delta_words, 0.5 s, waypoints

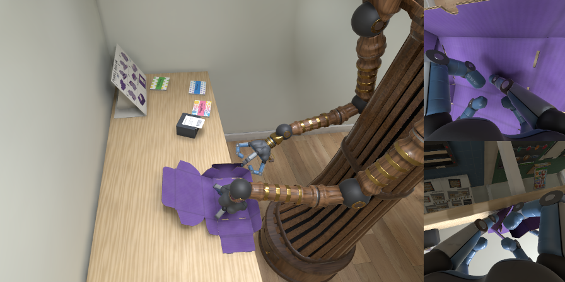R 196 1081 836, -75 55 -37, -22 -73 -64, 14, tips 0 0 179, 35 0 132, 0 34 131, -34 0 132. L 133 1089 628, -4 94 34, 75 25 -61, 10, tips 0 -4 177, 35 0 132, 0 -34 132, -34 0 132. Base. Camera 1107, 3 73 68, 100 -5 0

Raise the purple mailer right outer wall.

R right 10 away 3 tipright 1 open 1t500501500i500500500m499500502r500500500 L right 2 up 2 tipright 1 open 21t500521510i500500500m500500500r500500500 B500500500
